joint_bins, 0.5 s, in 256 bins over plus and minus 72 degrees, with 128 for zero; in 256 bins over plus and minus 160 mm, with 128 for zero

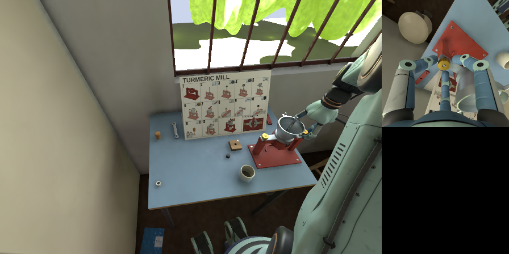R joints 55 25 97 14 55 -147, 278 -400 144, 1 6 -100, 11 99 6, 35, tips 0 -25 146, 22 12 147, -22 13 147. Torso joints 192. Base. Camera 49 184 676, 60 -23 -77, -35 -94 0

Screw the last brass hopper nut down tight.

130 130 125 131 132 101 61 128 128 128 128 128 128 128 128 128 128 128 128 128
